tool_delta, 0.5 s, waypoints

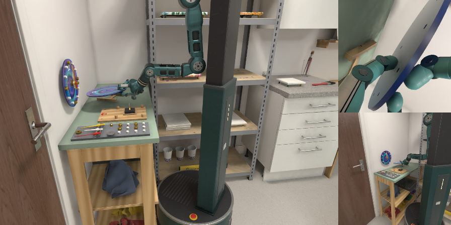R -304 366 1255, -93 29 22, -28 -96 7, 13, tips 0 -4 154, 17 10 112, -17 10 112. Base. Camera 1330, 0 38 93, 100 0 0

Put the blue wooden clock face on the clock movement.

R568468411499501500503t500513493i499500500m500500500 B500500500
